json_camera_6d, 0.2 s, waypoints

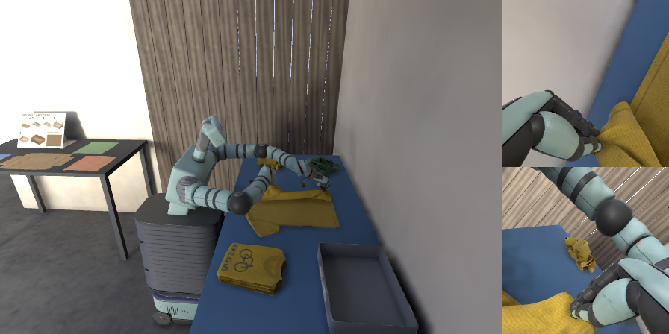R 85 91 1558, 6 69 72, 10 -72 68, 0, tips 11 34 104, 17 35 103, 3 40 106. L 405 122 1577, 31 69 65, -94 15 30, 0, tips 14 -32 105, 18 -42 106, 4 -40 104. Base. Camera 848, -2 -91 -42
{"right": {"position": [0.085, 0.091, 1.558], "rotation": [-0.993, -0.033, 0.117, 0.105, -0.722, 0.684], "gripper": 0.000, "thumb": [0.011, 0.034, 0.104], "index": [0.017, 0.035, 0.103], "middle": [0.003, 0.040, 0.106]}, "left": {"position": [0.405, 0.122, 1.577], "rotation": [-0.112, 0.704, -0.701, -0.943, 0.147, 0.298], "gripper": 0.000, "thumb": [0.014, -0.032, 0.105], "index": [0.018, -0.042, 0.106], "middle": [0.004, -0.040, 0.104]}, "base": [0.000, 0.000, 0.000]}

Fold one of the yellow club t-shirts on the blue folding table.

{"right": {"position": [0.088, 0.071, 1.574], "rotation": [-0.993, -0.037, 0.115, 0.108, -0.695, 0.711], "gripper": 0.000, "thumb": [0.018, 0.070, 0.082], "index": [0.015, 0.016, 0.090], "middle": [0.005, 0.025, 0.097]}, "left": {"position": [0.407, 0.114, 1.590], "rotation": [-0.112, 0.705, -0.700, -0.943, 0.146, 0.298], "gripper": 0.000, "thumb": [0.018, -0.070, 0.082], "index": [0.014, -0.016, 0.090], "middle": [0.004, -0.029, 0.097]}, "base": [0.000, 0.000, 0.000]}
